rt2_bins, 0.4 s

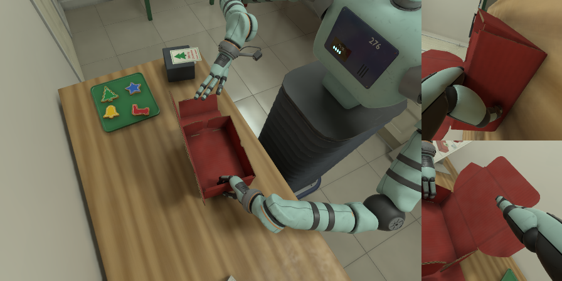R 427 -142 174, 30 17 -94, 82 46 34, 25, tips 47 87 62, 23 121 81, 4 129 86. L 509 117 25, 41 -22 -89, 7 98 -21, 6, tips 12 -35 102, 17 -52 104, 3 -55 104. Base. Camera 680 285 759, -25 -41 -87, -89 44 5

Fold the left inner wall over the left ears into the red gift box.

0 128 128 128 128 128 128 175 128 128 128 128 128 128 128 128 128 128 129 123 137 127 128 255 128 128 128 128 128 128 128 128 128 128 128 128
